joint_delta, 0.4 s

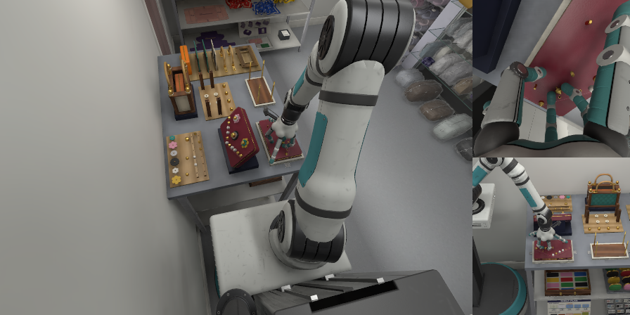R joints 18 30 122 9 28 80, 481 -120 57, 2 7 -100, -27 -96 -7, 38, tips 0 -27 146, 111 -36 131, 16 22 147, -16 22 146, -113 -37 129. Torso joints 755. Base. Head -12 60. Camera 7 172 825, 49 -10 -87, -21 -98 0

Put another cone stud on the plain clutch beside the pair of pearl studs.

R500482502497516504501t500500500i502500498m500500500r500500501l500500500 B500500500
